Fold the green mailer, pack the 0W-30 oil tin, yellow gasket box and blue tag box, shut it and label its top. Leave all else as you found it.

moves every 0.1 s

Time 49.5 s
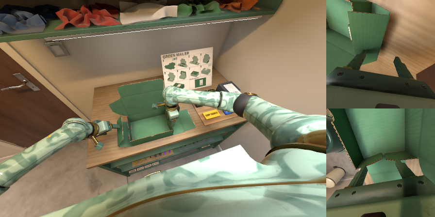C553 R510644337500600500471500596079e578579314 L427642320521588542410534473080e380580237

L540503513503500493500
L536510512503500492493
L532512511502500491500
L529510512502500492488
L522509510500500499500
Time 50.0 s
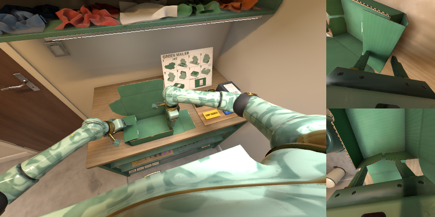C553 R510644337500600500471500596080e578579314 L446645326532582547416547475061e388588243

L515511508498500506495
L509515506497500511500
L504520505496500514494
L499521503495500517495
L498521502494500518489
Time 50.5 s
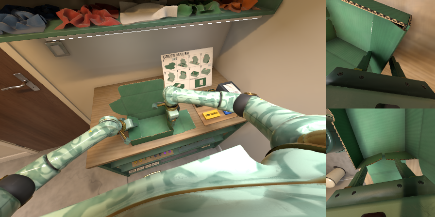C553 R510644337500600500471500596080e578579314 L452651329519588543409533473050e398592251

L495516501494500518500
L495511501494500517490
L490507499496500514472
L488503498497500509500
L493502498499500504493
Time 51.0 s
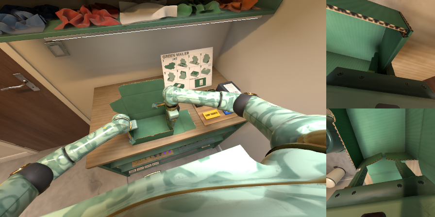C553 R509644337499600499471501596080e578579314 L448657329492593535404502472013e405592257

L494502499499500502493
L495501499500499500495
L496501500500499500495
hold
hold
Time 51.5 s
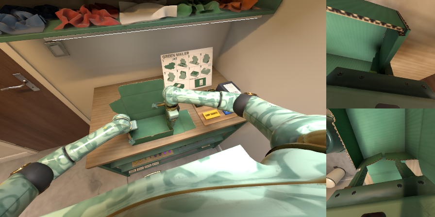C553 R509644337499600499471500596080e578579314 L447657328490593534404500473008e405592258

hold
hold
hold
R510495503501498499500
R519483507501495499500
